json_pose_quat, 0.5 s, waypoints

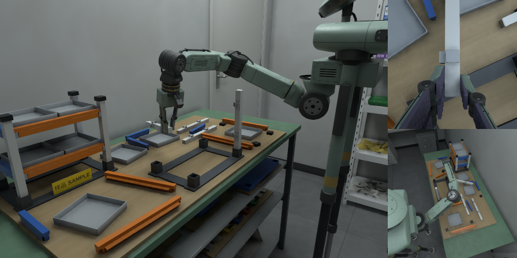R 629 424 148, 22 -11 -97, -42 -91 0, 19. Base. Camera -46 1160 461, 57 -76 -31, -80 -60 -1
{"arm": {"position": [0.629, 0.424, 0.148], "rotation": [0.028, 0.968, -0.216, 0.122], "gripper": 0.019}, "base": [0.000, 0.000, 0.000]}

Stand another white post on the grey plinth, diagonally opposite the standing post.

{"arm": {"position": [0.627, 0.419, 0.161], "rotation": [0.005, 0.995, -0.023, 0.098], "gripper": 0.010}}
